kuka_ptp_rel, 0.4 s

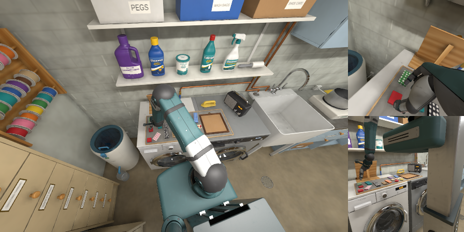R joints -17 60 105 -24 33, 597 193 103, 1 35 -94, 99 -16 -5, 29, tips 15 17 124, 15 78 126, 7 44 74. Torso joints 864. Base. Camera 11 152 958, 58 -17 -79, -28 -96 0

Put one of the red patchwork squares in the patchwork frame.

PTP_REL {A1 -0.34, A2 7.18, A3 -6.45, A4 -1.72, A5 -3.01}
